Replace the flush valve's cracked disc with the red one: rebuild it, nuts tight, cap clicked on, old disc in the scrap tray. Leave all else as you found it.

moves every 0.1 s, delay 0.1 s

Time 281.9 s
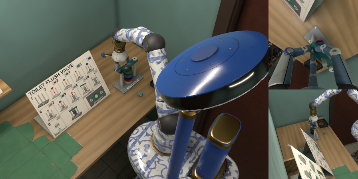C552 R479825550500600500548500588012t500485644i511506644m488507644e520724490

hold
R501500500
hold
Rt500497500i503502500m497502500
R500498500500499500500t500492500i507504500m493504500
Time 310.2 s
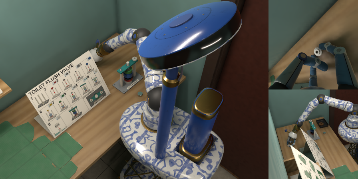C552 R423860599438574526569567472039t500529602i523513646m477513646e509760542

hold
R500502500
R500503500
hold
hold
R500500500
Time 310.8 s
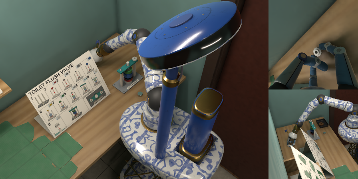C552 R423861599438574526569567472039t500529602i523513646m477513646e509761542

hold
hold
hold
R500501500
hold
hold
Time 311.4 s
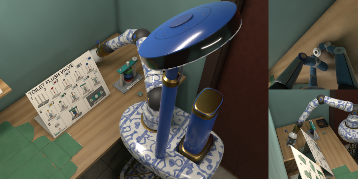C552 R423861599438574526569567472039t500529602i523513646m477513646e509761542

Rm500501500
hold
Ri492495500m509495500
Rm508496501
Rm509495500
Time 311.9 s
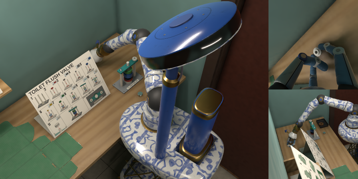C552 R423861599438574526569567472034t500529602i520511647m480511647e509761542

Ri490496499m511495499
Ri487496498m514495496
Ri485498497m516496494
Ri481498493m516499493
Ri480501492m514503494
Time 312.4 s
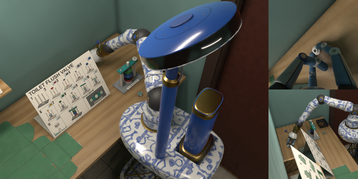C552 R423861599438574526569567472029t500529602i519508649m483506649e509761542

Ri481504493m512508495
hold
R500502499499500500500
hold
hold
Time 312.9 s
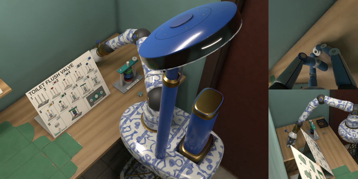C552 R423860599438574526568567471028t500529602i515509648m482508648e509761542

R500503499500500500500i509505500m492504500
Ri508505499m491505499
Ri508504498
Ri510506500m490506500
Ri506503501m497503501
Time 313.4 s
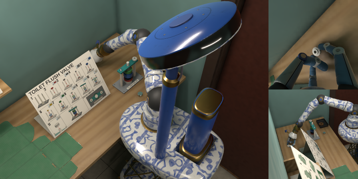C552 R423861599438574526568567471039t500529602i522513646m474512646e509761542

Ri501501502m500502502
Ri498500503m505500503
Ri495499502m508500502
Ri494500502m509500501
Ri495501501m508500499
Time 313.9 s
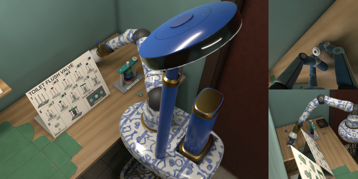C552 R424861599438574526568567471038t500529602i523512649m477512649e509761542

Ri497503500m504501498
Ri500505498m497503498
Ri505509498m492504498
Ri505509498m491502498
Ri502505500m494498500
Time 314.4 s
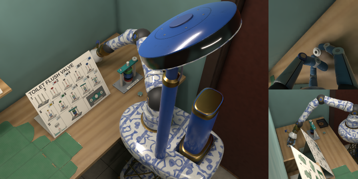C552 R423861599438574526568567471039t500529602i522514647m476514646e509761542

R499501501i503503501m498497501
R498502501t500500499i500500501m503498501
Rt500499500i499497501m503500501
Ri499495501
R499501500t500500501i499496501m502501501
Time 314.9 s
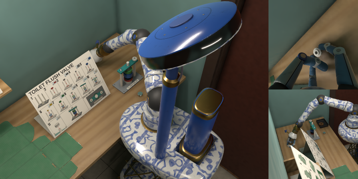C552 R423861599438574526568567471038t500528602i521513646m474511647e509761542

Ri501499501m502503500
Ri496499500m505502500
Rt500500499i495499499m505503500
Rm505503501
Ri496499499
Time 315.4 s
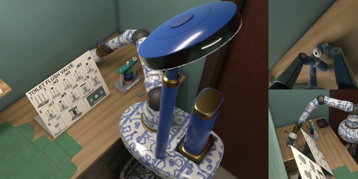C552 R423861599438574526568567471034t500528602i519510647m478511647e508762542

Rt500500501i494500499
Rt500500501i494500499
Ri493501498
Ri493500498m502502500
Rt500500499i493500497
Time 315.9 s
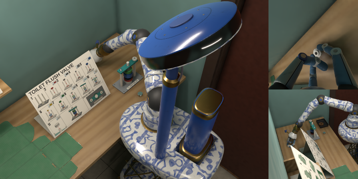C552 R423861599438574526568567471033t500528603i517511647m478511648e508761542

Ri493499497
Ri494498498
Ri495497498
Rt500500501m502502500
R499500500i495497498
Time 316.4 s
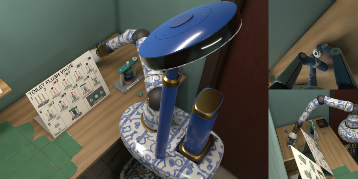C552 R423861599438574526568567471032t500528602i516509647m477511648e508761542

R499498500
R500495500t500500499i495499498
R500493500i496501499
R500492500
R500494500
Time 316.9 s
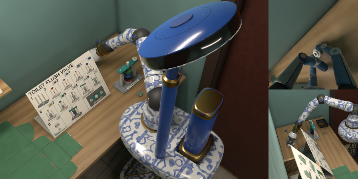C552 R423859599438574526568567471033t500528602i515508646m476513649e508760542

hold
R500500500
hold
R500500500501499500500
R501499501506494498500
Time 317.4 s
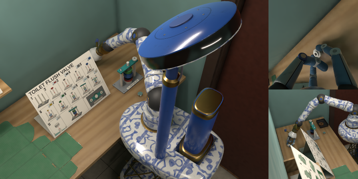C552 R423858599438574526568567471033t500528602i515508646m476514649e508759541

R501498502512488495500
R501497502516484494500
R501497501517483494500
R502497502519481493500
R503498502520480492500
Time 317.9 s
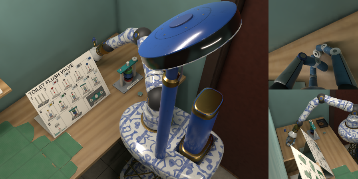C552 R423857600438573529577563505033t500528602i515508646m476514649e510759542

R503498502521479491500
R504499502522479491500
R504500503522479490500
R504501503522478489500
R505501503523477488500
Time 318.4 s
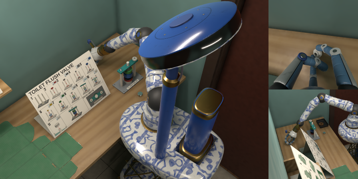C552 R425857601439572534576541551033t500528602i515508646m476514649e513759542

R506501504524477488500
R506502504524478488500
R507503505524478487500
R507504505523477486500
R507504505523478486500
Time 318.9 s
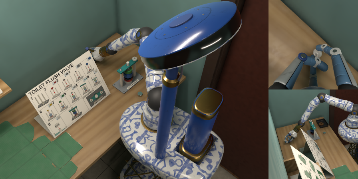C552 R429858604440569540547490588033t500528602i515508646m476514649e514759542

R508504506523478486500e491496497
R508504507523479485500e489495496
R508504508522480485500e489496496
R508504508521480485500e487497496
R508503509520481486500
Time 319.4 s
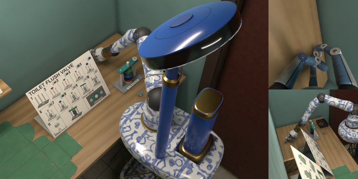C552 R433860608442568545502446584033t500528602i515508646m476514649e510758541

R508503508519482486500
R508504508518484486500
R507503508517485487500
R506502508516486488500
R506501507514488489500
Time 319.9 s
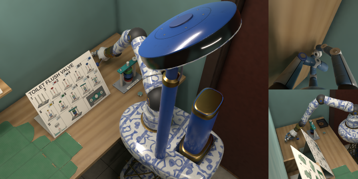C552 R436862612444566549466427560033t500528602i515508646m476514649e503757539

R503501504509492493500
R501500502
hold
hold
R500502500
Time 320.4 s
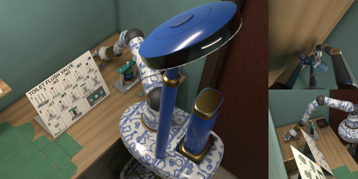C552 R438862614444565551452424545033t500528602i515508646m476514649e499757538

R500504500
R500505500
R500504500
hold
R501501500
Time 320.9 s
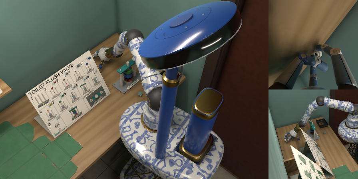C552 R438864614444565551452424545033t500528602i515508646m476514649e499759538

hold
hold
R500500500
R500501500
hold
hold
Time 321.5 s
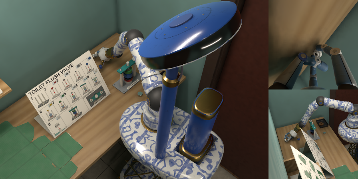C552 R438865614444565551452424545033t500528602i515508646m476514649e499759538

hold
R500501500
hold
R500501500
Rt500500501i503502501m503500499
Ri505503502
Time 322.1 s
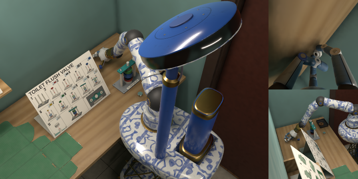C552 R438865614444565551452424545033t500528602i515509646m476514649e498760538

Ri505502502m503501500
Rt500500499i503501500
R500501500i499499499
R500502500t500500501i497498498
Rt500500501i495497499
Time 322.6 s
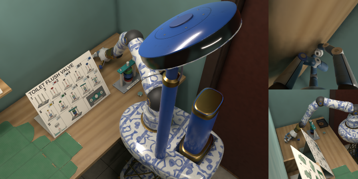C552 R438865614444565551452424545036t500528602i520511647m478515649e498760539

Ri495497498
Rm501501500
Rt500500499i495495498
Ri496495498
Ri497494499m502501500
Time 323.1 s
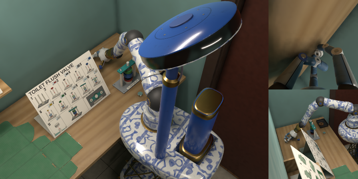C552 R438866614444565551453424545035t500528602i518511647m478516649e498760539

R501502500t500500501i497494499
R501503500i498493499
hold
R500503500i498495499
Rt500500499
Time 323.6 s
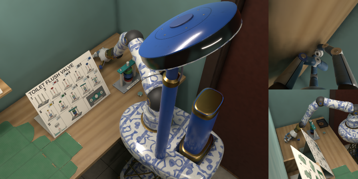C552 R438865614444565551453424545036t500528603i518511647m478517650e499760539

hold
Ri504500499m496502500
hold
Rt500500501m496502500
Ri506499500m498501500
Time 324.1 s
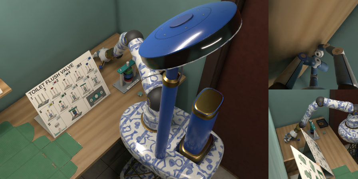C552 R438866614444565551453424545040t500529602i519513646m475519650e498760539

Rt500499502i507499501
Rt500500501i508500502m501500500
Rt500499500i508501502
Ri508502502
Rt500498500i506504501
